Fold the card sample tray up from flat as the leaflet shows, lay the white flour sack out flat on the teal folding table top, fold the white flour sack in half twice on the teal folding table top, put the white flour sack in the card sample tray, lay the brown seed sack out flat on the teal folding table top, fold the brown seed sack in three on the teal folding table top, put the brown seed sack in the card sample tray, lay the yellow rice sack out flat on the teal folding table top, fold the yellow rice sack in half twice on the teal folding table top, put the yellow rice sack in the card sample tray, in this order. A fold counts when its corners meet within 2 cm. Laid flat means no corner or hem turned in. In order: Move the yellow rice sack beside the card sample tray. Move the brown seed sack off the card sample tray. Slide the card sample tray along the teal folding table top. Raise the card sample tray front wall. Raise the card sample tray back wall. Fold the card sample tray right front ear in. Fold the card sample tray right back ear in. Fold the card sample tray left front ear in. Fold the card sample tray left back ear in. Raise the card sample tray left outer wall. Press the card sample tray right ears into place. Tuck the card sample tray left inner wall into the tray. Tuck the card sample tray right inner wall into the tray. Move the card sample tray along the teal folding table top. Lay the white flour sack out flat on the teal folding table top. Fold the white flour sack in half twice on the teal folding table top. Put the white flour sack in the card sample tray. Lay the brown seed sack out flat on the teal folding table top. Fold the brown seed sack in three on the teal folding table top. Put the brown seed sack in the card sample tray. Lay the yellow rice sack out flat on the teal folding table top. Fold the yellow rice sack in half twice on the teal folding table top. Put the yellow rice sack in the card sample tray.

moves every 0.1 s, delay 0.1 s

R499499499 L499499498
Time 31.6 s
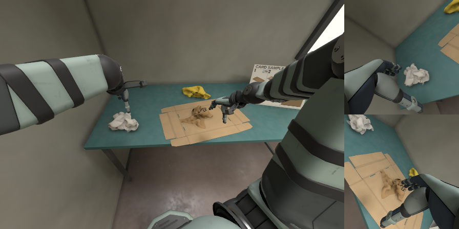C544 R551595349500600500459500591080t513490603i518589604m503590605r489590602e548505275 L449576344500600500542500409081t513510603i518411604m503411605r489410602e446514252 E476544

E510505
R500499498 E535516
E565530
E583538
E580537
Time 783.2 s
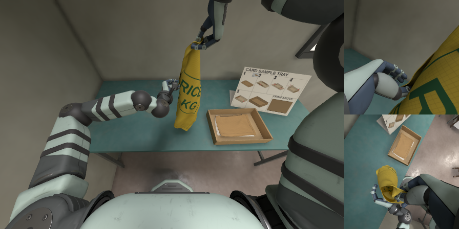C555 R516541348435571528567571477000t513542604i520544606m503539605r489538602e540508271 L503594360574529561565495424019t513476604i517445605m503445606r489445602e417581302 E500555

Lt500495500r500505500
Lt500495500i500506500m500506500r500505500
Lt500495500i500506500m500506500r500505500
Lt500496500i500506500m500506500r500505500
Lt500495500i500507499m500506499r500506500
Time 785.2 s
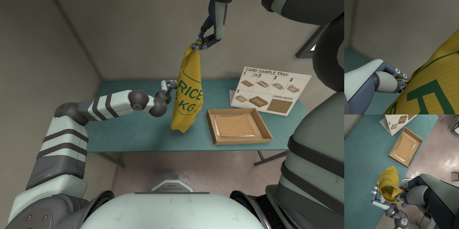C555 R516541348434572521570569484000t513542604i520543606m503539605r489538602e540508271 L501593360576530558562495422000t511463604i518459605m503458606r489462603e415579301 E500555

R501501497500477496500 L481491496498509503500
R502501496501477496500 L483490494498509503500
R504501496502477495500 L485490491499509505500
R505501494504477495500 L487489489499510507500
R505502493505477495500 L488490488498510507500
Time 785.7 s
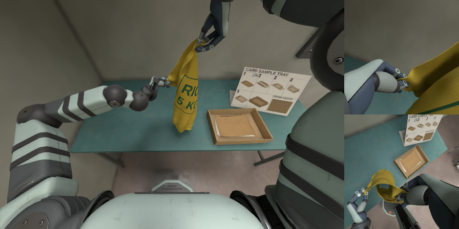C555 R517542346438578494577562517000t513542603i520544606m503539605r489538602e540508271 L492589357582537544548496413000t511463604i518459605m503458606r489462603e401572293 E500555

R505501492506476495500 L488489487499509508500
R504501492506476495500 L489489486499509508500
R504501492506476496500 L489489487499509508500e488494487
R504501493506476496500 L488489487499510508500
R504501493506476495500 L489489487499510508500
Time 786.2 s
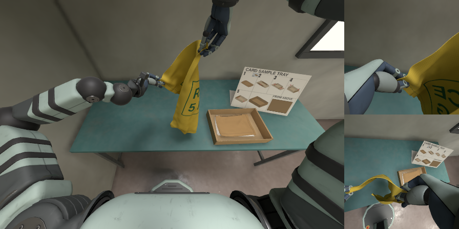C555 R520543342452585478565551557000t513543603i520544606m503539605r489538602e542504264 L485584350582550528532499405000t511463604i518459605m503458606r489462603e393566286 E500555

R504501492506477495500 L489489487499509508500
R505501491506476495500 L489489486499509508500
R504501492506478496500i493470482 L490490487499509508500
R503500494504486498500 L494494491499506505500
R502500497501495499500
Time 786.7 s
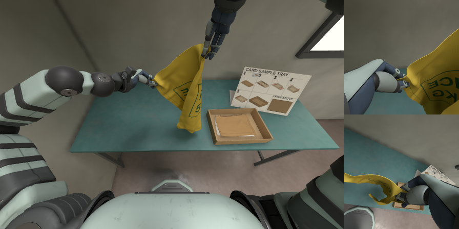C555 R522544339471592472539538584000t513543603i520544606m503539605r489538602e543501257 L478579343578561513516501401000t511463604i518460605m503458606r489462603e388561280 E500555

hold
hold
hold
hold
R501498497 L502499498
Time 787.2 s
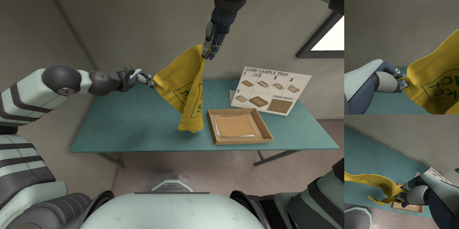C555 R522544338472592471538538585000t513543603i520544606m503539605r489538602e543501256 L478579343578561512515500401000t511463604i518460605m503458606r489462603e387561279 E500555

L503499498
hold
hold
hold
L501499499
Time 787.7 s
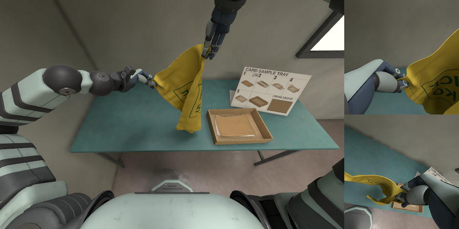C555 R522544338472592471538538585000t513543603i520544606m503539605r489538602e543501256 L479579343578561512515500401000t511463604i518460605m503458606r489462603e388561279 E500555

hold
hold
hold
hold
hold
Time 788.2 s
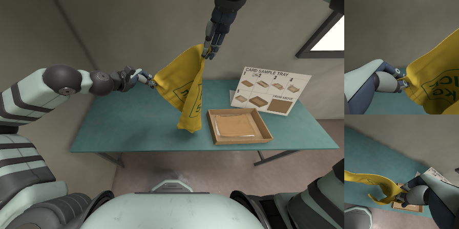C555 R522544338472592471538538585000t513543603i520544606m503539605r489538602e543501256 L479579343578561512515500401000t511463604i518460605m503458606r489462603e388561279 E500555

hold
hold
hold
hold
hold
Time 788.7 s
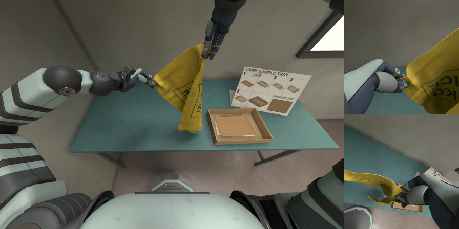C555 R522544338472592471538538585000t513543603i520544606m503539605r489538602e543501256 L479579343578561512515500401000t511463604i518460605m503458606r489462603e388561279 E500555

R502500496503495501500e512497501 L499495495501503503500
R503501492505490502500e525496499 L497490491502506506500
R505502489505488502500e529498499 L497487489503508508500
R505502488506487502500e530501500 L498486488504509508500
R505503486508483502500e540503499 L496483486504511511500
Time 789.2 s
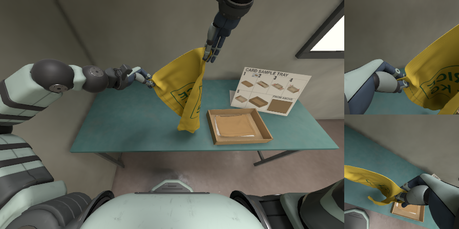C555 R523545336473593474524533591000t513543603i520544606m503539605r489538602e552500255 L477575339573568507505504400000t511462604i518460605m503458606r489462603e387559278 E500555

R506503484510480503500e549506498 L494480483505514513500
R507503483510478504500e551510497 L494477481505515514500
R506504482510477504500e549514497 L494477480505515514500
R505504482510477504500e546518498 L494478480505515514500
R505504483510478504500e544522501 L493478480506515514500
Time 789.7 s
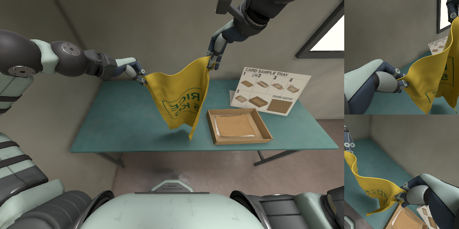C555 R525548328476595481486515598000t513543603i520544606m503539604r489538602e577505253 L473565330556583496478511403000t511462604i518460605m503458606r489462603e387551275 E500555

R505504484510478504500e542525503 L493478481505515514500e506478494
R505504483510477504500e540528504 L493478481505516514500e507472490
R505504483510477504500e537530505 L493479481505515514500e507471486
R505504484509480504500e530529505 L494480481505514513500e508473486
R504502490505489503500e516518503 L497488488503508508500e505484492
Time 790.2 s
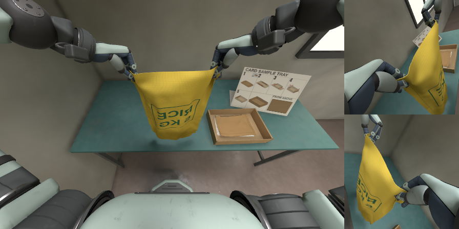C555 R528550320475596491447494584000t513544603i520544606m503539605r489538602e600519254 L468553319531595492448510415000t511462604i518460605m503458606r489462603e390538270 E500555

R501500496501496501500e505506502
R498499500500499500500 L497500500
hold
hold
hold
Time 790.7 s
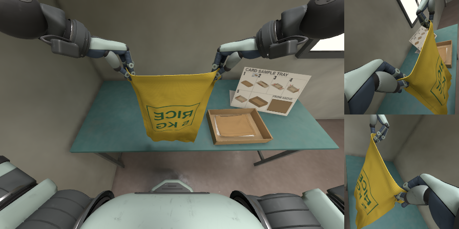C555 R529551319474596492441491581000t513544603i520544606m503539605r489538602e604523255 L467551318526596492444509418000t511462604i518460605m503458606r489462603e391534268 E500555

R502499497
hold
hold
R500500499
hold
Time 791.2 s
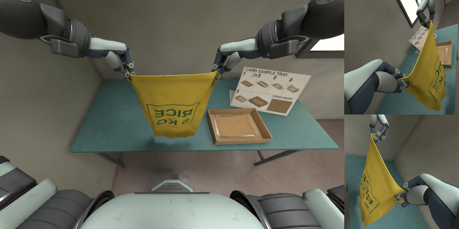C555 R529551318474596492442491581000t513544603i520544606m503539605r489538602e604523255 L467551318526596492444509418000t511462604i518459605m503458606r489462603e391534268 E500555

hold
hold
hold
hold
hold
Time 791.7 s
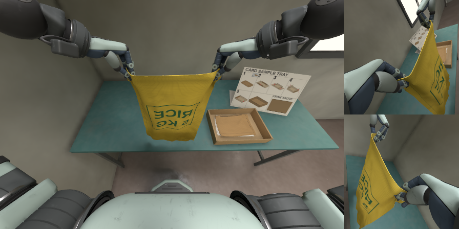C555 R529551318474596492442491581000t513544603i520544606m503539605r489538602e604523255 L467551318526596492444509418000t511462604i518459605m503458606r489462603e391534268 E500555

R500500496499498500500 L499501496499502501500
R495505481495492498500e501504508 L496506481495508503500e496498491
R490511466491485495500e501507514 L492511465491514504500e492497483
R488514459488482494500e499505513 L490514458489518505500e492500485
R488516459488482495500 L489517459488518506500e494504493
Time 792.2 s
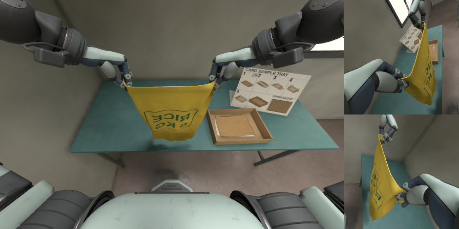C555 R526554308481596480430501571000t513544603i520544606m503539605r489538602e604525257 L465555308521596480433499426000t511462604i518459605m503458606r489462603e389533264 E500555

R490523466490484496500 L491523466490515505500
R494530476492488497500t507535473 L494529476493511503500
R497537487495493498500 L497537487495507502500
R500543494498497499500 L499544494t509461471
R501546497 L499547497499502501500
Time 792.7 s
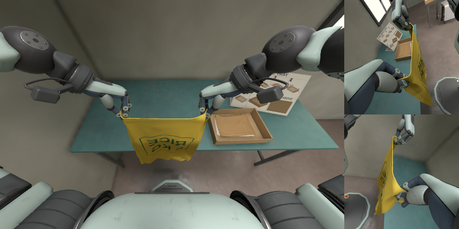C555 R522570296493593464417514554000t513544603i520545606m503539605r489538602e605528263 L462570295509593464420486442000t511462604i519459605m503458606r489462603e385539262 E500555

R501547498500499500500 L499547498
R502548498499498499500 L500547499500502501500
R502548498 L500548499
R501548499500498500500 L499548500
R501548499500498500500 L499548500500501500500
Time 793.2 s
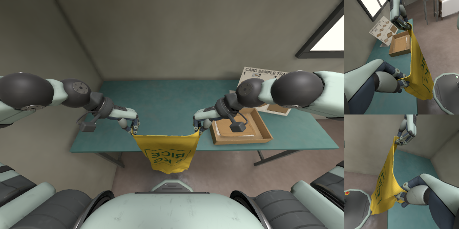C555 R522595296494593463416516553000t513544603i520545606m503539605r489538602e607535269 L462596295507593463419484444000t510461604i519459605m503458606r489462603e381549264 E500555

R502547499 L499548499500502500500e499521509
R502547499500499499500 L500548500500502501500e499521512
R501545503 L499545504
R501543509 L499542509500499501500
R502539517502504499500 L499539517502495502500
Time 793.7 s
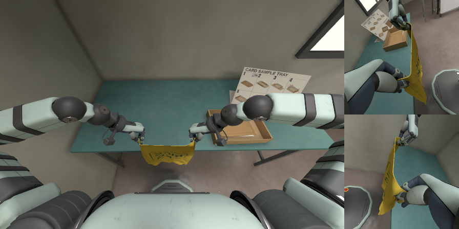C555 R522621297496593463416517551000t513544603i520545606m503539605r489538602e605544279 L462622296506593463418483445000t511461604i519459605m503458606r489462603e381559269 E500555

R502535525504509497500 L499535526504491503500
R501531531505511497500 L498531531505490503500
R501530535505511497500 L498530535505489503500
R501529537505511497500 L499529537505488503500
R501528537505511497500e485518518 L499528537505489503500
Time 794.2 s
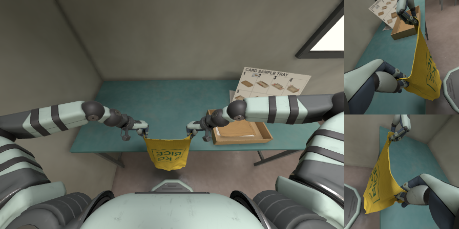C555 R522639313495595470426517565000t513544603i520545606m503539605r489538602e599551289 L461640313507595469429483431000t511461604i519459605m503458606r489462603e385565277 E500555

R501528537505512497500 L499527537506489503500
R501527538505512498500 L499527538506488503500
R501525539505512498500 L499524540504488502500e516516518
R501522541504512499500 L500522541503489501500
R500519543503511500500 L500520542503489500500
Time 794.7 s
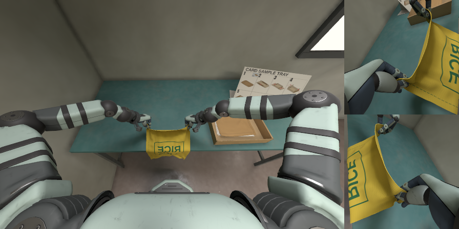C555 R522653335493597478443514581000t513544603i520545606m503539604r489538602e590560297 L460654334507597478446485417000t511461604i519459605m503458606r489462603e392571286 E500555

R500518543502511501500 L499518542503489499500
R499517543502511501500 L499517543503489499500
R499516543502511501500 L500516543502489499500
R499516543503511501500 L501515543502489499500
R500515539503510501500 L501514539503490499500
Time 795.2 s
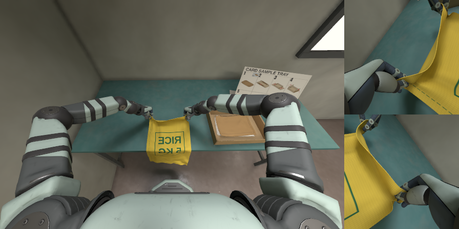C555 R522663359488598483460511591000t513544603i520545606m503538605r489538602e579569304 L460664358513598483464489407000t511462604i518459605m503458606r489462603e404577295 E500555

R500509524 L500508524502494500500
R500502507501502500500 L500502507
hold
hold
hold
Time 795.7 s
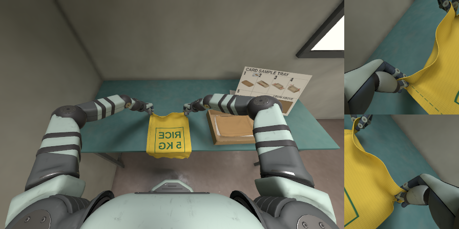C555 R521666367487598486466509594000t513544603i520545606m503538605r489538602e572575306 L460667367514598487471491405000t511462604i518459605m503458606r489462603e412581299 E500555

R500500500500501500500
R500500499 L500500500
L499500500
L499499500
hold
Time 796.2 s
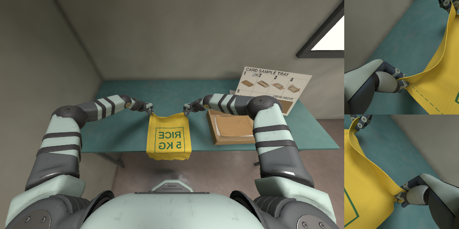C555 R521666367487598486467509594000t513544603i520545606m503538605r489538602e572575306 L459667367514598487471491405000t511462604i518459605m503458606r489462603e412581299 E500555

hold
hold
hold
hold
B502500500
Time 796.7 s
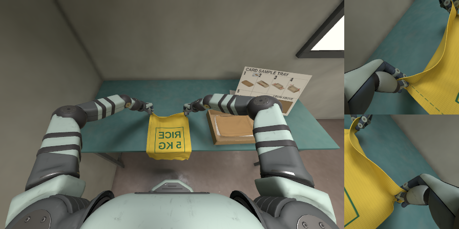C555 R521666367487598486467509594000t513544603i520545606m503538605r489538602e572575306 L459667367514598487471491405000t511462604i518459605m503458606r489462603e412581299 E500555

B508501500
B517502501
B526503502
B534504502
R500501502 B540505502
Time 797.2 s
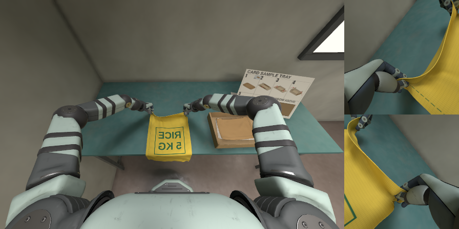C555 R521666369486598486467509594000t513544603i520545606m503538605r489538602e572575306 L459667368514598487471491405000t511462604i518459605m503458606r489462603e413582299 E500555

B544505502
B543505502
B541505502
B537504502
B531503502
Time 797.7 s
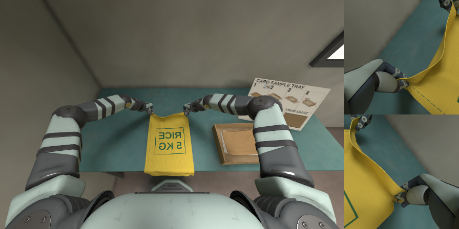C555 R522667367487598486467509594000t513544603i520545606m503538605r489538602e572574303 L459667367514598486471491405000t511462604i518459605m503458606r489462603e412581297 E500555

B522502501
B512502500
hold
hold
L500498497
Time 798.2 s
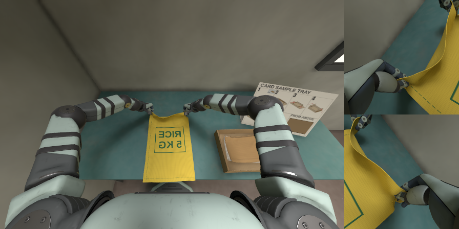C555 R522666367487598486467509594000t513544603i520545606m503538605r489538602e573574305 L459667366514598487471491405000t511462604i518459605m503458606r489462603e412581298 E500555

Le504506501
Re499507500
hold
hold
hold
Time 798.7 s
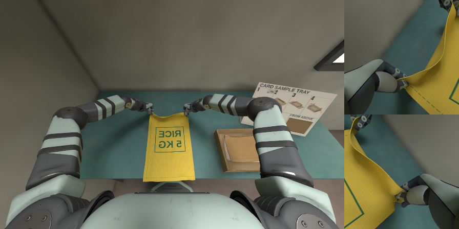C555 R522667367487598486467509594000t513544603i520545606m503538605r489538602e573576306 L459668367514598486471491405000t511462604i518459605m503458606r489462603e412583299 E500555

hold
hold
hold
R507507507498506500500 L508507506498494500500
R515514514497513499500 L515513513497489501500
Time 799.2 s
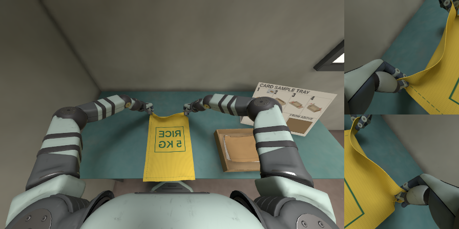C555 R522667368486598486468509594000t513544603i520545606m503538605r489538602e573576306 L460668368514598486472491404000t511462604i518459605m503458606r489462603e412583299 E500555

R516516517497514500500 L516515517497488501500
R512515518498513500500 L512514518497489500500
R507513518499511500500 L506513517498490499500
R502512517500509501500 L502512516500491498500
R501510515500508502500 L500511515501492498500
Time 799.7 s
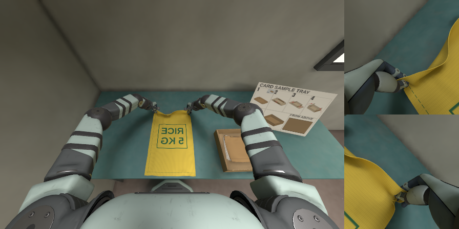C555 R528676378483597485491514599000t513544603i520545606m503538605r489538602e564584307 L465676377518597484492486401000t511461604i518459605m503458607r489462603e429590304 E500555

R501509514500507502500 L498512513500493499500
R501507511500505501500 L500507510500495500500
L501500504
R500499499501501500500 L500497499501499500500
hold
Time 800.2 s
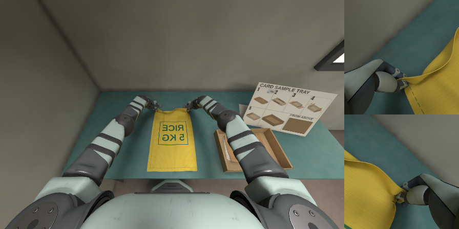C555 R528680384479597486499514599000t513544603i520545606m503538605r489538602e552594306 L466680384521597486500486401000t511461604i518459605m503458607r489462603e449598302 E500555

R499498496
hold
hold
hold
hold
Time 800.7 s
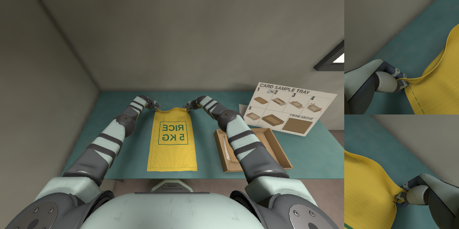C555 R528680384479597486499514599000t513544603i520545606m503538605r489538602e553594306 L466680384521597486501486401000t511461604i518459605m503458607r489462603e450599303 E500555

hold
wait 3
R505497497500502508500 L494497495500499492500
R510496497500502514500 L489495495500498486500
R507496497500501511500 L491495497500498489500e478499500
R503498497500501504500 Le495501499
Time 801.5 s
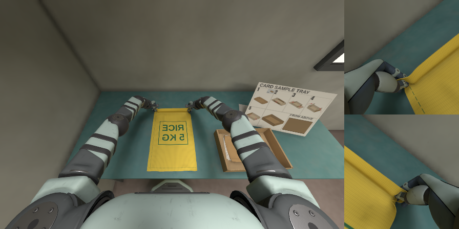C555 R530679384469594487499514599000t513544603i520545606m503538605r489538602e558594305 L464680384531594487501486401000t511461604i518459605m503458607r489462603e441598303 E500555

hold
hold
hold
Ri493472484m502489492r500501500 L498498496t509462472i495525484m502515490
Rt504522486i495480490m501498497r499508501 Lt506474484i497514492m501506494r499493501
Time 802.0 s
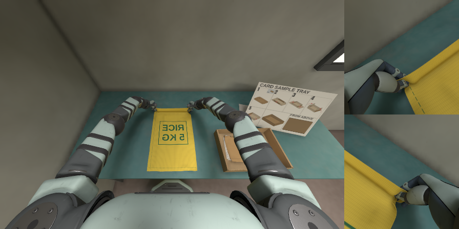C555 R530678384466593487499514599000t513544603i520545606m503538605r489538602e560594305 L464679384535593487501486401000t511461604i518459605m503458607r489462603e439597303 E500555

R502498498t500494499i498501498m500516501r498517501 Lt503503498i500490501m500487500r499482502
Rt499469502i498520499m500525501r500525500 Lt502526501i500475501m501478500r499472500
Rt500468502i497522499m499527501r500522499 Lt502531501i500477500m501477499r501477499
Rt499465501i497521498m501522500r501513499 L500498496t501527501i498480499m501484499r502487498
Rt500486499i498509499m501510499r501507499 Lt500511500i498492499m500493499r501495499
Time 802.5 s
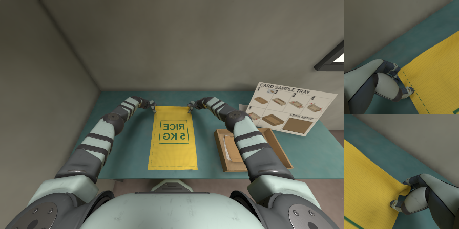C555 R530678384466593487500514599033t513518605i518564606m503563605r488564603e560594305 L463679384534593487501486401035t513484604i519437606m503435606r489434603e439597303 E500555

Rt500496500 Li499497500m500498500
Rt500502500m500501500 Lt499499500
R500498497i500499500
hold
Ri501498500
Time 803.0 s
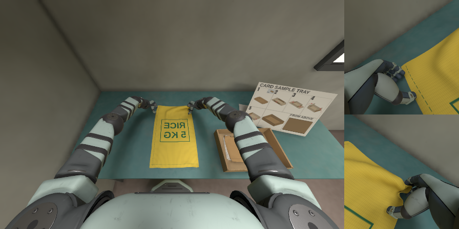C555 R530678384466593487500514599047t513510604i517570605m503570605r489568602e560594305 L463679384534593487501486401046t512490604i518431605m503431605r489432602e438597303 E500555

R500498497m500500501 L500497497
Ri500498501m500499501
R500497498m500499500 L500497496
hold
R501496497m500499500 L498496497
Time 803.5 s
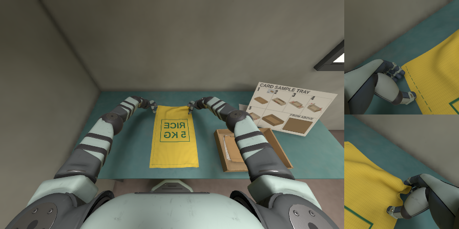C555 R530678384466593487500514599045t513510604i518568606m503569605r489568602e560593305 L463679384534593487501486401046t512489604i518431606m503431605r489432602e438597303 E500555

R509491497 L490491497
R518485498 L482484497
R522481498 L479480497
R521478497i500501499 L479478497
R521471497 L479471497
